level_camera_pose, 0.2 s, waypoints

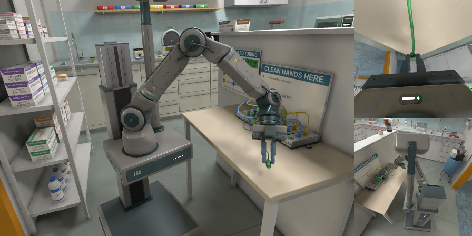R 301 430 637, -14 80 -58, 96 -3 -27, 16. Base. Camera 1193, -2 37 93, 100 5 0
R575608409486580442596497473016 B500500500

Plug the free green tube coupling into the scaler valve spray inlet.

R578605414488591461593497465000
